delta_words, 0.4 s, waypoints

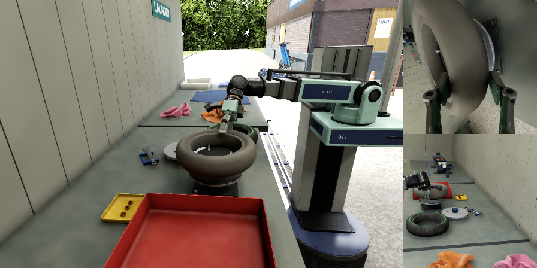R 71 301 752, -27 64 -72, 23 77 60, 59. Base. Camera 429, -1 36 93, 100 3 0

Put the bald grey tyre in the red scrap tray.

R left 1 up 89 near 11 cw 3 close 10 B500500500
